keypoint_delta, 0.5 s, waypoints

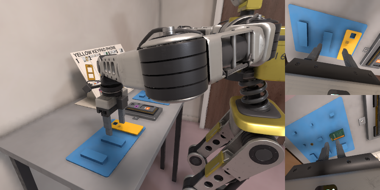R 56 298 834, -1 100 0, -58 0 -82, 22. L -99 310 467, 0 100 1, 43 -1 90, 66. Base. Camera 362, -1 39 92, 100 2 0

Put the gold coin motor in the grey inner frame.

R545527584505499498499499502 L500500500500500500500500500 B500500500
